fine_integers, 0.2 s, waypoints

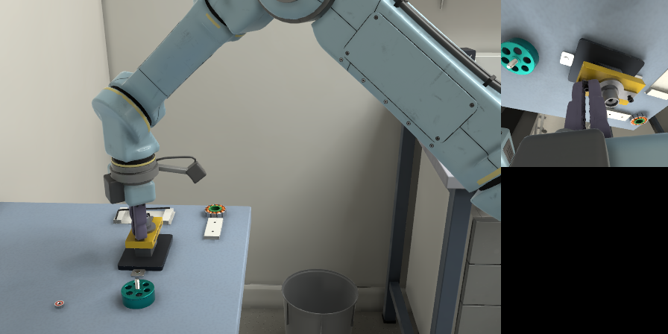R 577 -282 63, 1 0 -100, 53 -85 0, 5. Base. Camera 360 487 502, 6 -92 -40, -100 -6 -1
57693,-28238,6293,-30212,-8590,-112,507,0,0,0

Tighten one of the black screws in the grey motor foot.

57911,-28113,6288,-30718,6364,-29,0,38,2,0
